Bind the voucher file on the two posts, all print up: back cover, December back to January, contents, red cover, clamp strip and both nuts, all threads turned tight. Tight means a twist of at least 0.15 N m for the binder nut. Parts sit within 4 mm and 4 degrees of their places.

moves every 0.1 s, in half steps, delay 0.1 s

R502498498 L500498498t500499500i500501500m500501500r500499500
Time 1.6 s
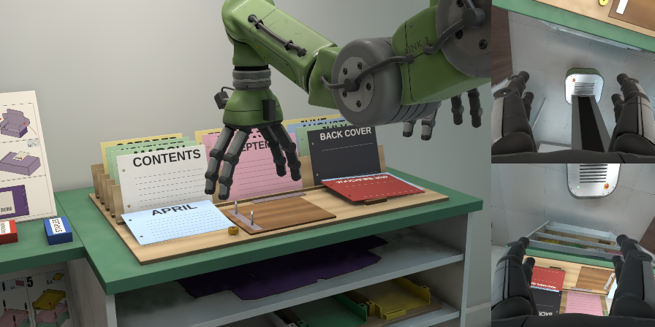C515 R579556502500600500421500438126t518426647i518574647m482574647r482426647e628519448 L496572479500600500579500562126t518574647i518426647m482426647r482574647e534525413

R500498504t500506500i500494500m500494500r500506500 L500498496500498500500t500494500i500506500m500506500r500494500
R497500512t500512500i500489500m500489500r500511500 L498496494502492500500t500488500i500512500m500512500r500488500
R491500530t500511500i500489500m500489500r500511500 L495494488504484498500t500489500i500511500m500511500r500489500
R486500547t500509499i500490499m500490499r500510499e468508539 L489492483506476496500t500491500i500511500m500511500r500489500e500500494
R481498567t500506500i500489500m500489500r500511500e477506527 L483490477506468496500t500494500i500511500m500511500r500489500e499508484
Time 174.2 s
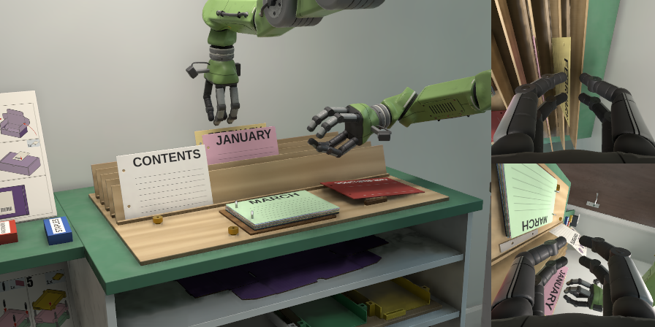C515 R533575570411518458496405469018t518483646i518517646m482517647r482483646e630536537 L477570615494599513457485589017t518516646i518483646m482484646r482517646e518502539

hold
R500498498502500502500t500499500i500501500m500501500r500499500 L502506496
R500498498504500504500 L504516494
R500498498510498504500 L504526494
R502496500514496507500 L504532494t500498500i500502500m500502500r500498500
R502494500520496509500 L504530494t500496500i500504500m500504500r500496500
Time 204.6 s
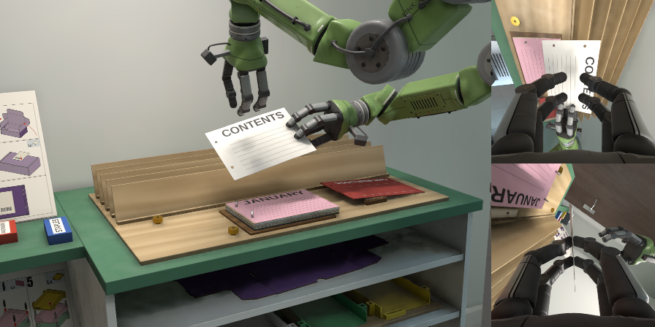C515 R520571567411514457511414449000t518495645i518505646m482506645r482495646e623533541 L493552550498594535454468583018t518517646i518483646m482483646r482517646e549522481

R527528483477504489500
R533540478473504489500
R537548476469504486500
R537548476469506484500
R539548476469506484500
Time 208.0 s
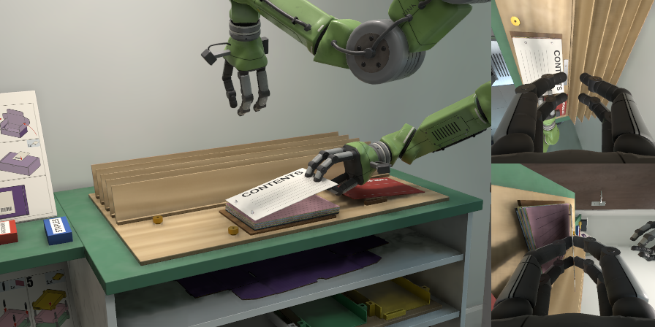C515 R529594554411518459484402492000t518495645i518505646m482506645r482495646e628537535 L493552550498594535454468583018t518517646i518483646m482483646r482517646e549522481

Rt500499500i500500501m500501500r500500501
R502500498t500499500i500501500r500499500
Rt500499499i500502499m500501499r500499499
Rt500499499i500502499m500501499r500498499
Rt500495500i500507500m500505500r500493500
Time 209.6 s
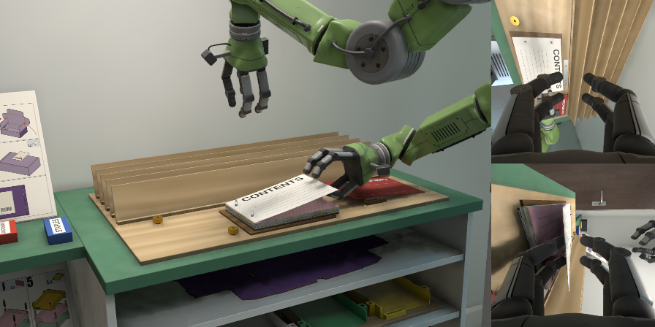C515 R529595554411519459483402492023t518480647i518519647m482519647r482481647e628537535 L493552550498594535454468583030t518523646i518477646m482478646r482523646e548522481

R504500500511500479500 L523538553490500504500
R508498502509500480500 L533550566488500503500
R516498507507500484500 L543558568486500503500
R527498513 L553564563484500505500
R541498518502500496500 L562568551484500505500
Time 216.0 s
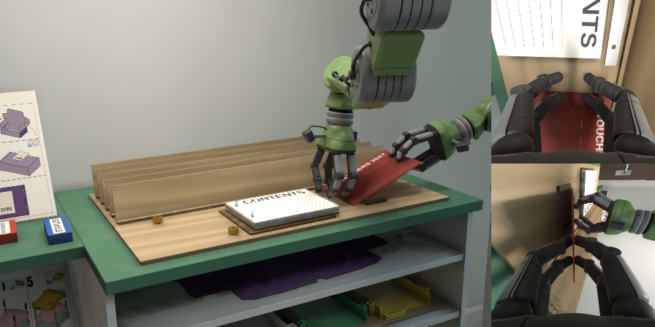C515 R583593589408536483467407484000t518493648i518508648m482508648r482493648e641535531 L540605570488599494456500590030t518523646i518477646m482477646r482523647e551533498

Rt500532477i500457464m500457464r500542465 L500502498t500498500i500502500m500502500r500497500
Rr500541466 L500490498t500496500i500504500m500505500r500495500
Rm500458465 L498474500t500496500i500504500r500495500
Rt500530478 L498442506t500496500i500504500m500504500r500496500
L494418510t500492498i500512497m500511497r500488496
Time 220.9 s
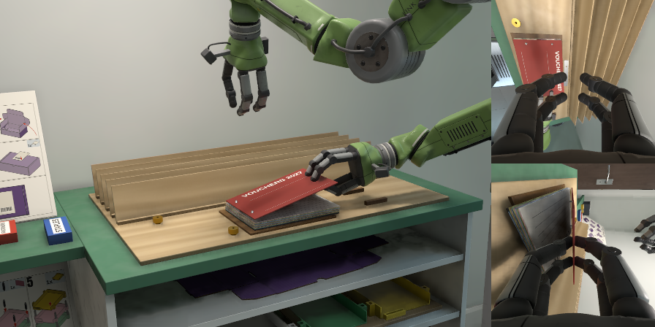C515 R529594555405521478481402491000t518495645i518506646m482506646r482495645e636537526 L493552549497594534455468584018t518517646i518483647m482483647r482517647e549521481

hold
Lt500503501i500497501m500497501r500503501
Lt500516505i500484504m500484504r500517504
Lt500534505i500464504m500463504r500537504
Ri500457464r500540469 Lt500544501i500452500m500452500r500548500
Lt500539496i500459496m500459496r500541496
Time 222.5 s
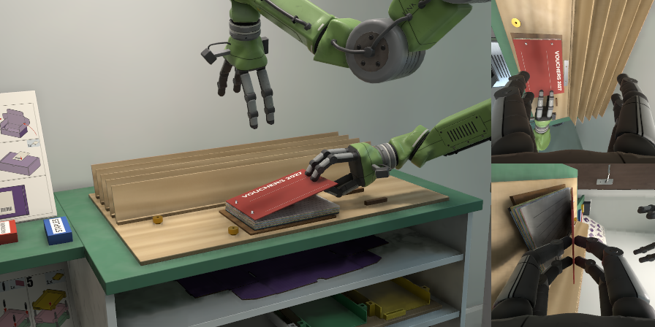C515 R529594555405521478481402491001t518492646i518509647m482509646r482491646e635537526 L493552550497594534455468584126t518574647i518426647m482426647r482574647e549521481

Rt500493500i500508500m500507500r500493500
Rt500493500i500507500m500507500r500493500
hold
Rt500497501m500503501r500497501
R502500498t500499501 L502498502
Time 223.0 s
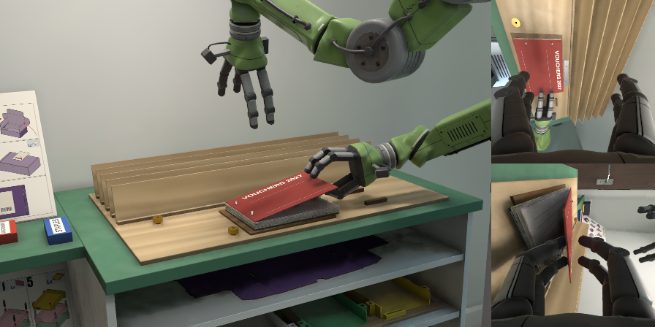C515 R529594555405521478481402491017t518484646i518517647m482516646r482484646e636537526 L493552550497594534455468584126t518574647i518426647m482426647r482574647e549521481

R502502498 L504498510496502498500
L511498525488506495500
L522498539480510493500
R500500498502500498500 L540498548474512491500
R502500498502500494500 L556498549471514489500
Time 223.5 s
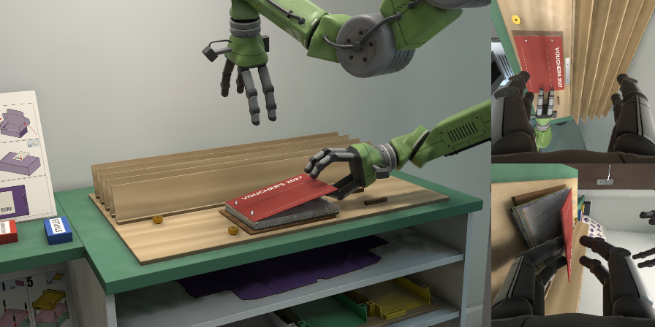C515 R529595555405521478481402491019t518483647i518517647m482517647r482482647e635537526 L494552553500596529457474586126t518574647i518426647m482426647r482574647e544519486

R502498498505498488500 L572498544471516489500
R504496500509500480500 L580498538471516489500
R508494502511500479500 L587498532469516486500
R514494503509500482500 L587500532469516486500
R522496509507500488500 L583520528471516489500
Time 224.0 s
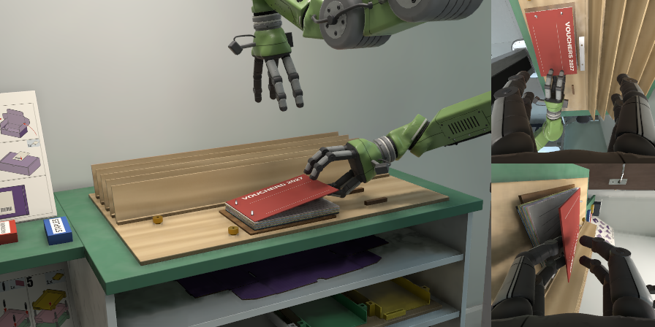C515 R530595555407532479471405486019t518483647i518517647m482517647r482482647e637535524 L510552564512599502467502595126t518574647i518426647m482426647r482574647e540508499

R533498516 L573552522474514491500
R543494524500500500500 L560582509480510491500
R551492530498500504500 L540598498e508540510
R558488543498502508500e502500498 L527604489496502498500e508542494
R567482557495504512500 L521608485498500498500
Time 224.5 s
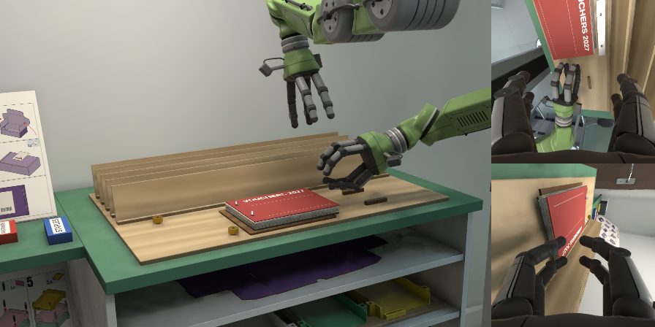C515 R539594560410538480465408483019t518483647i518517647m482517647r482482647e640533522 L529566569519595477480527594126t518574647i518426647m482426647r482574647e541509510

R575478568495504514500 L519604487
R579476574493504514500 L517596489500500498500
R575478572493504514500 L514576493500502500500
R569478565493504512500 L510552494
R556482551496502510500 L506526496
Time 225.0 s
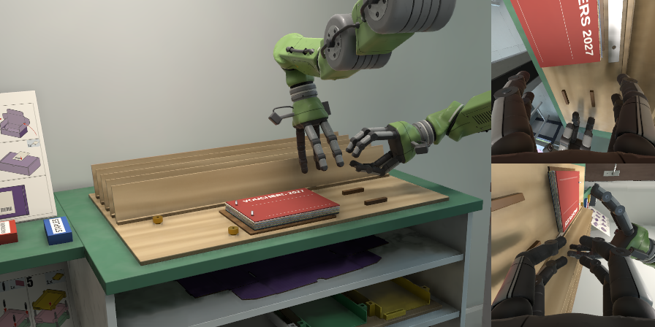C515 R555589575406528482474404488019t518483647i518517647m482517647r482482647e639534525 L534590566521594474481530594126t518574647i518426647m482426647r482574647e543520509

R538488534498502508500
R521494517
hold
R502498500
hold
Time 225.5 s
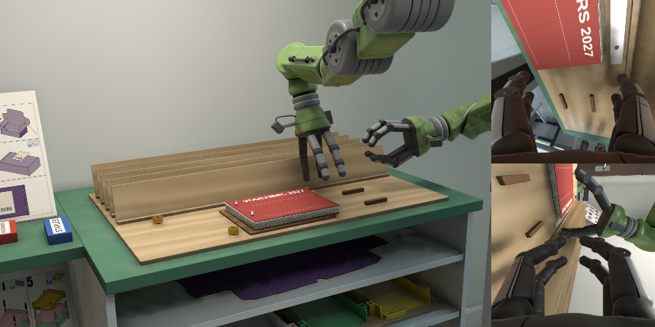C515 R566586586404521483480402492019t518483647i518517647m482517647r482482647e639534530 L535595566520595475482529594126t518574647i518426647m482426647r482574647e543522509

R500498500
L500500498
hold
R498498498 L500502498
R496498498
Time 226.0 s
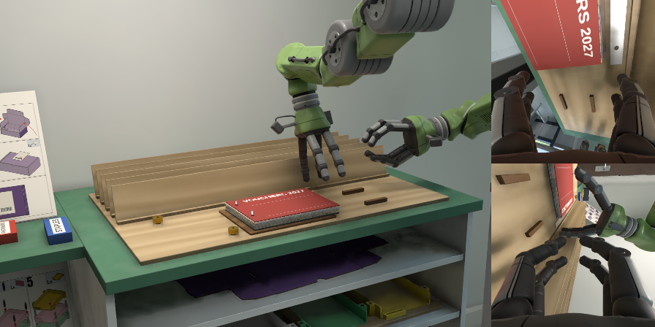C515 R566586586404521483480402492019t518483647i518517647m482517647r482482647e639534530 L535595566520595475482529594126t518574647i518426647m482426647r482574647e543522508

hold
hold
hold
L500504496
L502512496
L502522496
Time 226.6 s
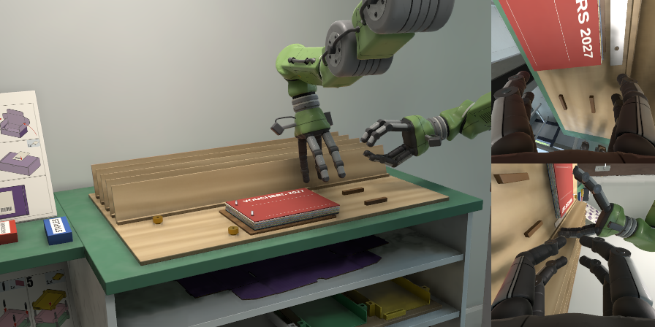C515 R566586586404521483480402491019t518483647i518517647m482517647r482482647e639534531 L535596566520595475482529594126t518574647i518426647m482426647r482574647e543522509

L502526498
L502522498
L500514500
L498508498
L494502494
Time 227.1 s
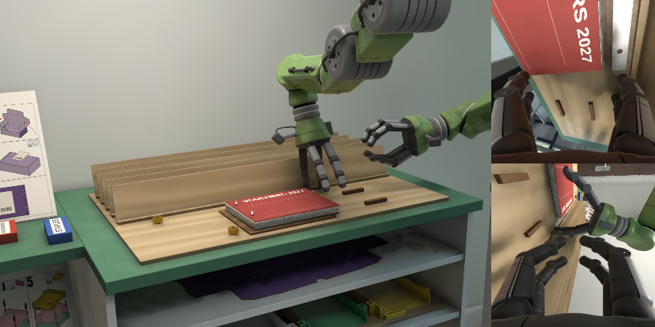C515 R566586586404521483480402492019t518483647i518517647m482517647r482482647e639534531 L535601566520595474482529594126t518574647i518426647m482426647r482574647e543524509

L486498491
L479498487
L471500485
L465500480
L459498478
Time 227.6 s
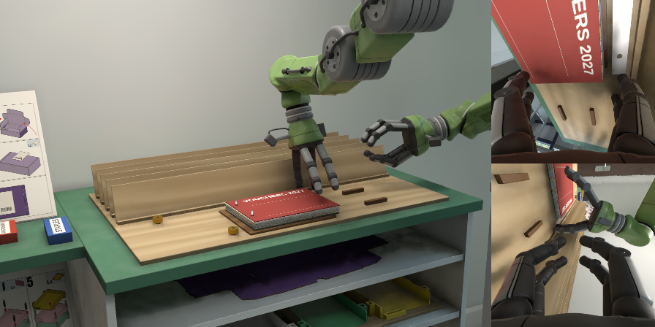C515 R566586586404521483480402491019t518483647i518517647m482517647r482482647e639534531 L530601563520595475482529594126t518574647i518426647m482426647r482574647e542524508

L455498476
L453500476
L451500474
L451500474
L451500474t501499500
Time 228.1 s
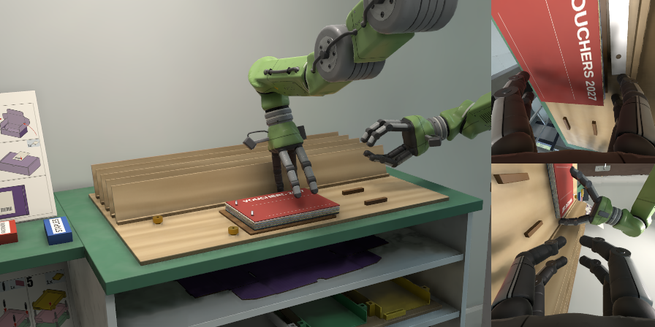C515 R566586586404521483480402491019t518483647i518517647m482517647r482482647e639534531 L518601557520595475482529594126t518574647i518426647m482426647r482574647e539524506

L451498476t501499499
L451498476
L453500476
L453500474
L453500474
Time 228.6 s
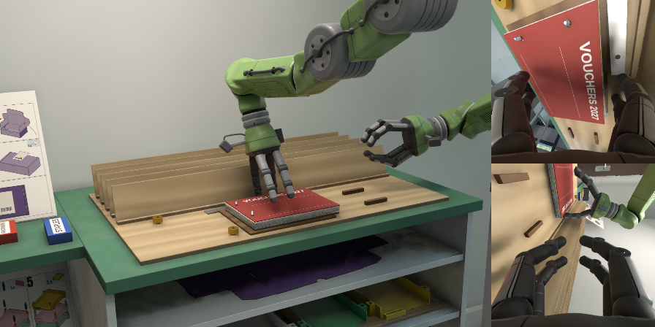C515 R565586586404521483480402491019t518483647i518517647m482517647r482482647e639534531 L505601551520595475482529594126t519574646i518426647m482426647r482574647e535523505

L451498476t500500501
L451498476
L453500476498500500500
L457500478
L461500480
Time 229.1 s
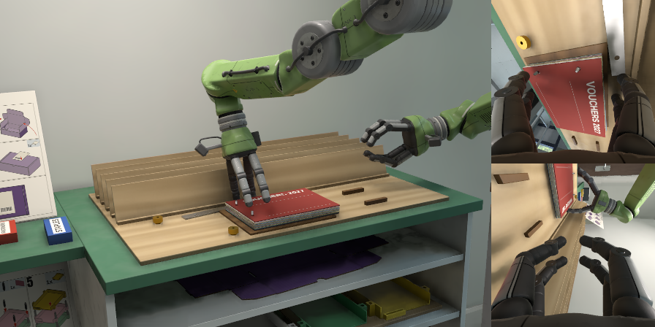C515 R566586586404521483480402491019t518483647i518517647m482517647r482482647e639534531 L494601546521595475482529594126t518574647i518426647m482426647r482574647e530522505

L469500482
L477500485
L485500489
L490500494
L496500496
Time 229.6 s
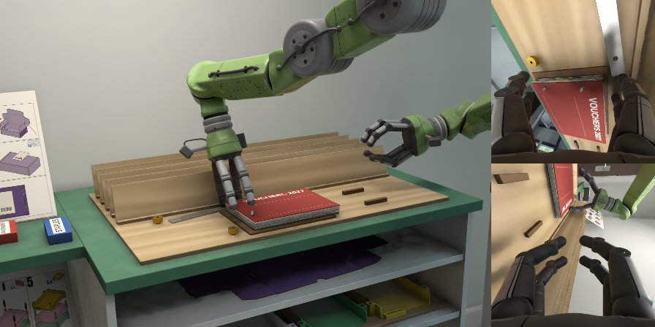C515 R565586586404521483480402491019t518483647i518517647m482517647r482482647e639534531 L487601542521595475482529594126t518574647i518426647m482426647r482574647e526521505

hold
hold
L498500496
L494500492
L490500490
L490496490
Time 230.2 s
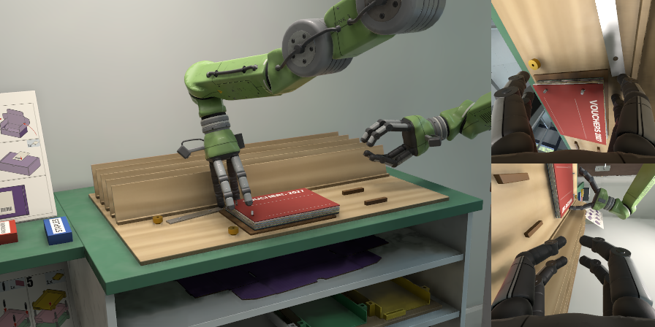C515 R566586586404521483480402491019t518483647i518517647m482517647r482482647e639534531 L485601541520595475482529594126t518574647i518426647m482426647r482574647e525521505

L494482494
L496468496502500500500t500499501
L475472485510500502500t500499500
L450486466518500503500t500500499
L430502455522500503500
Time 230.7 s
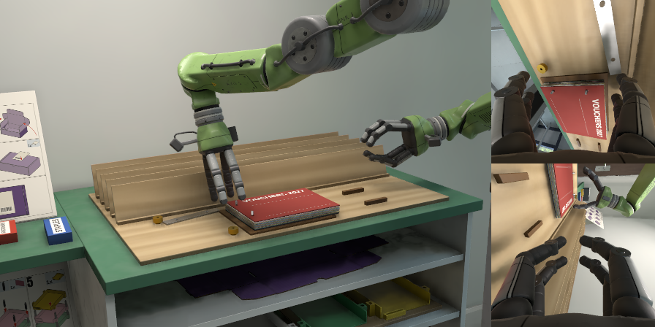C515 R565586586404521483480402492019t518483647i518517647m482517647r482482647e639534531 L481597538519596479482525595126t519573647i518426647m482426647r482574647e525520503

L426510452524500505500t500501500
L440510463520500505500
L463506476512500503500
L485502489506500502500
hold
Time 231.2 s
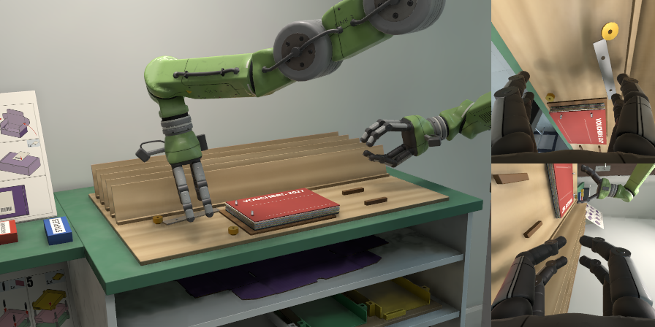C515 R565586586404521483480402491019t518483647i518517647m482517647r482482647e639534531 L466599530518598494481509598126t519574647i518426647m482426647r482574647e521521496

hold
hold
hold
hold
hold
hold
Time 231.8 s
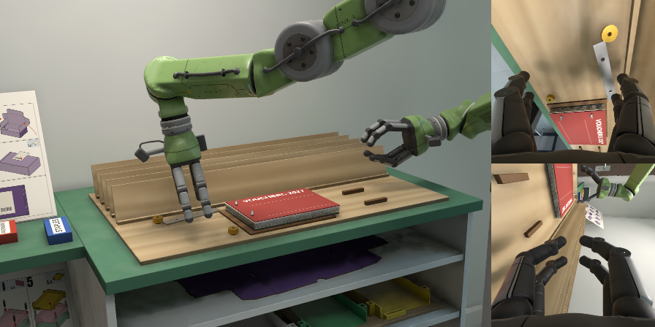C515 R565586586404521483480402491019t518483647i518517647m482517647r482482647e639534531 L466599530517598495481508598126t519574647i518426647m482426647r482574647e521522496

hold
L504504500
L504510500
L502520498
L500526498
L502522498
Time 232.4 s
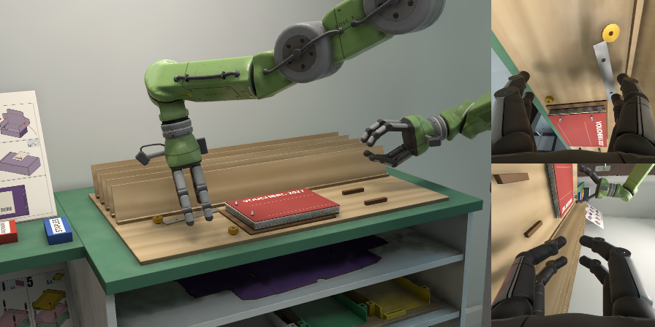C515 R565586586404521483480402491019t518483647i518517647m482517647r482482647e639534531 L466600530517598495481509598126t519574647i518426647m482426647r482574647e521522496

L502514498
L504506496
L504502492
L509498486
L511498479
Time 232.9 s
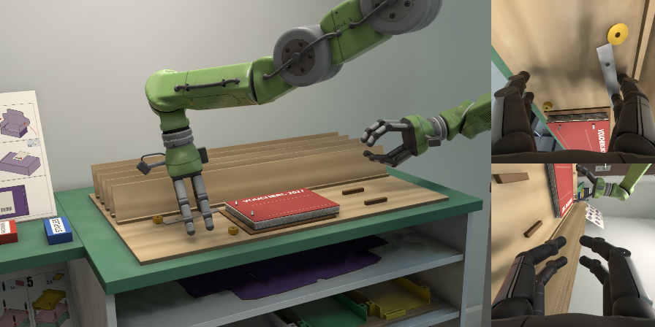C515 R565586586404521483480402491019t518483647i518517647m482517647r482482647e639534531 L466605529517598495481509598126t519574647i518426647m482426647r482574647e521524496

L515498471
L516498467t500499500
L516500469
L513500475
L511500483
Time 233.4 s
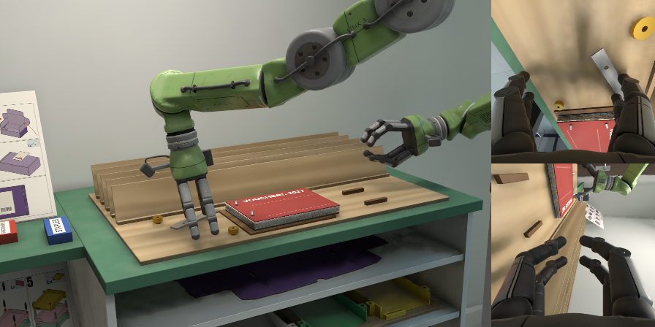C515 R565586586404521483480402491019t518483647i518517647m482517647r482482647e639534531 L470605523517599495481508598126t519575646i518426647m482426647r482574647e526525492

L509500488t500498501
hold
hold
Lt500498501
hold
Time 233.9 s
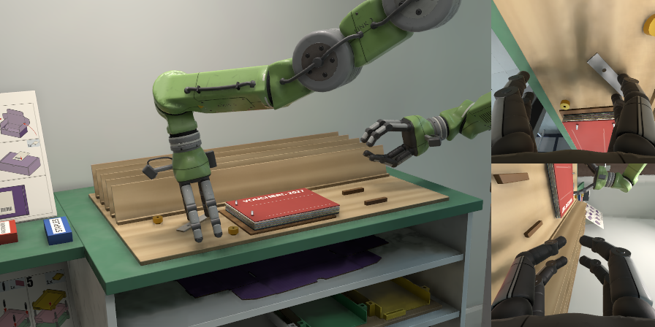C515 R565586586404521483480402491019t518483647i518517647m482517647r482482647e639534531 L471605520517598495481508598126t519575647i518426647m482426647r482574647e528525490

L502498498t500496500i500502500m500502500r500497500
L502488498t500491500i500508500m500508500r500492500
L502476500t500488500i500511500m500511500r500489500
L500464504498494502500t500489500i500511499m500510499r500490499
L498462508498486502500t500492499i500510499m500510499r500490499
L499476516500476504500t500494500i500511500m500511500r500490500
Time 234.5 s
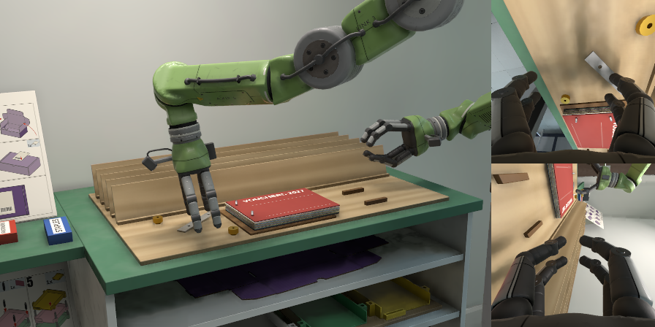C515 R565586586404521483480402491019t518483647i518517647m482517647r482482647e639534531 L471600521516599495478509597105t519561647i518439647m482439647r482561647e528524490

L497494522500468506500t500495500i500512500m500512500r500488500
L497504524500464508500t500494500i500512500m500512500r500488500
L495504526500464508500t500493500i500512495m500511496r500489496
L497504526500464508500t500492500i500512490m500512491r500488491
L497504526500462508500t500492500i500513485m500513485r500487485
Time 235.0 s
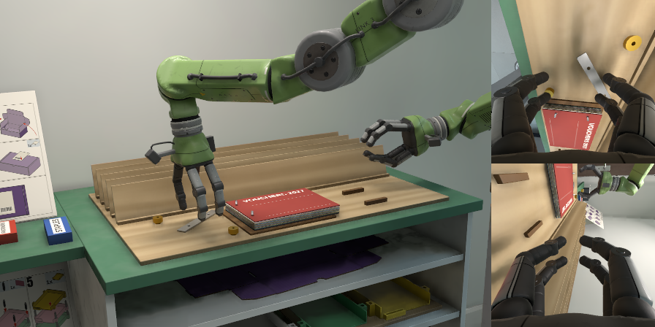C515 R565586586404521483480402491019t518483647i518517647m482517647r482482647e639534531 L469599527512599498451508587076t518551647i518458644m482457645r482543645e529525491

L497506524500462508500t500491496i500511489m500511488r500488488
L497504524500462508500t500491492i500510494m500510493r500490493
L497504524500464510500t500491489i500509498m500509498r500491498
L497504526500464510500t500488488i500506499m500506499r500494499
L497504524500466508500t500490492m500504500
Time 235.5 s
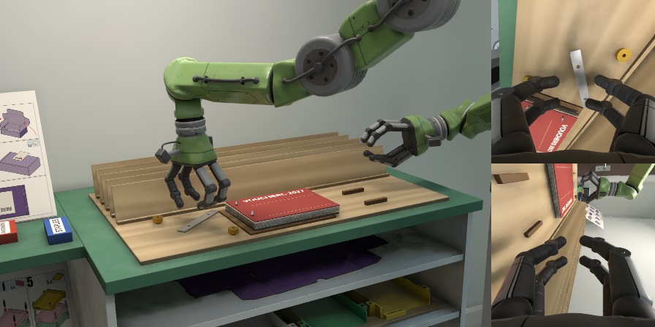C515 R565586586404521483480402491019t518483647i518517647m482517647r482482647e639534531 L468601534504600500425504566044t518536637i518475631m482475631r482525631e529527492

L499504520500470506500t500492496m500502500
L499502514500478504500t500495499m500501500r500499500
L500500508500486504500t500498501
L500500504t500497500
hold
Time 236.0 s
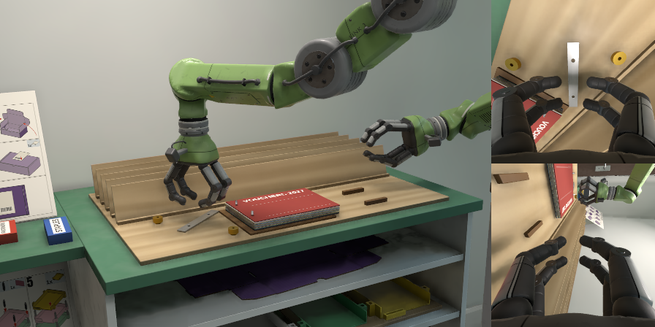C515 R565586586404521483480402491019t518483647i518517647m482517647r482482647e639534531 L467601538500600499413500549032t518525632i518477631m482477631r482523631e529529494

Lt500498499
hold
L502500498
L502510498500498500500
L502522498
L502534500500498500500
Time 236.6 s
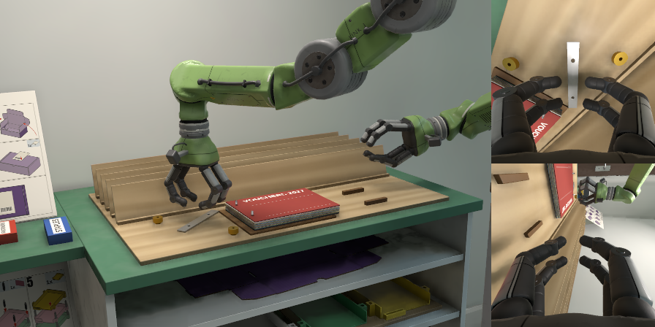C515 R565586586404521483480402491019t518483647i518517647m482517647r482482647e639534531 L467603538500600499412500548030t518523631i518477631m482477631r482523631e529529494

L502538500502498500500e494502504
L502534500502498500500
L502524498
L500512498
hold
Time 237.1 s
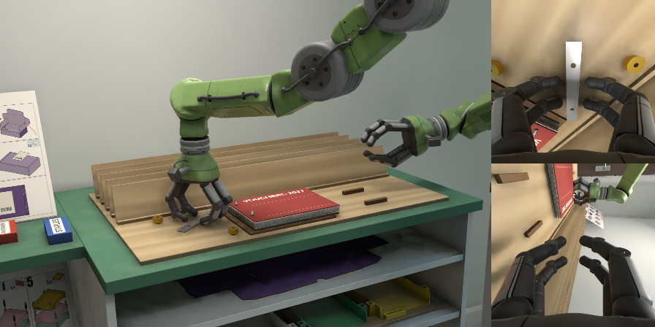C515 R565586586404521483480402491019t518483647i518517647m482517647r482482647e639534531 L467611538500600500412500547030t518523631i518477631m482477631r482523631e528530495

hold
Lt500498500i500503500m500503500r500497500
Lt500496500i500505500m500505500r500495500
Lt500496500i500505500m500505500r500495500
Lt500496500i500505500m500505500r500495500
Li500505500m500505500r500495500
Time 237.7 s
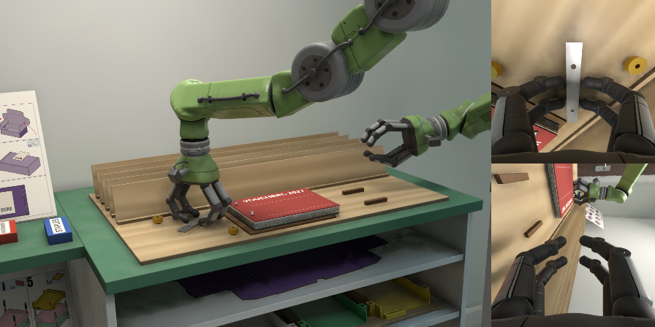C515 R565586586404521483480402491019t518483647i518517647m482517647r482482647e639534531 L467612538500600500412500547022t518519631i518481630m482481631r482518631e528530495

Lt500497500i500505500m500505500r500495500
Lt500497500i500505500m500505500r500495500
Lt500496500i500499500m500500499r500500499
Lt500501499i500501499m500501499r500498499
Lt500499498i500505497m500505497r500495497
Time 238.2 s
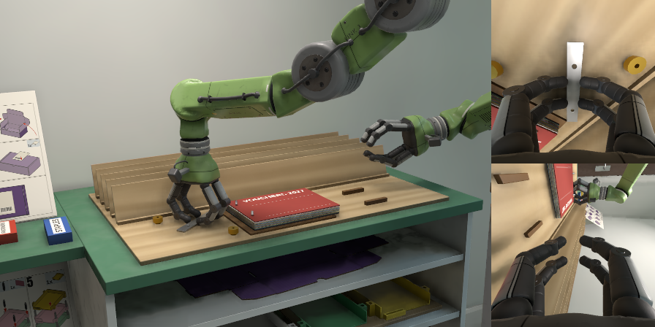C515 R565586586404521483480402491019t518483647i518517647m482517647r482482647e639534531 L467611538500600500412500547015t518515631i518485631m482485631r482515631e528530495

L502498500t500498498i500507497m500507497r500494497
L502490500
L502480498r500493497
L500460498i500506497m500506497
L502442498t500496498i500507497m500507497r500491496
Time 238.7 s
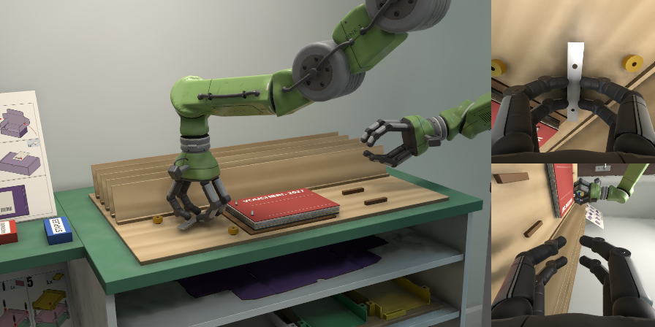C515 R565586586404521483480402491019t518483647i518517647m482517647r482482647e639534531 L467609538500600500412500547013t518516630i518486630m482486630r482515631e529530495

L502428500500498500500i500508496m500508496
L506428498500494500500r500490495
L514448497500480500500
L526474495498468498500
L530492493498462498500
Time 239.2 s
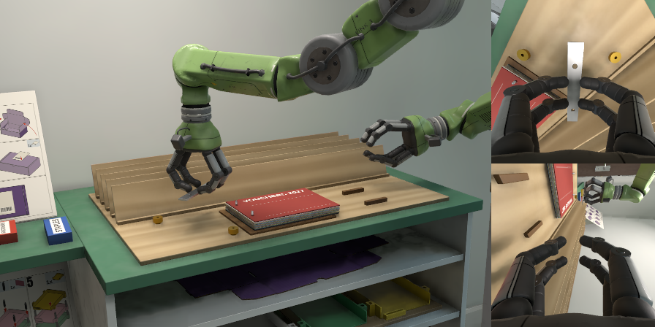C515 R565586586404521483480402491019t518483647i518517647m482517647r482482647e639534531 L469594538500600500408499539013t518516630i518486630m482486630r482515631e531527493

L530496493500460500500
L532500494500458500500
L532498494500460500500
L532498494500460500500
L532498494500460500500
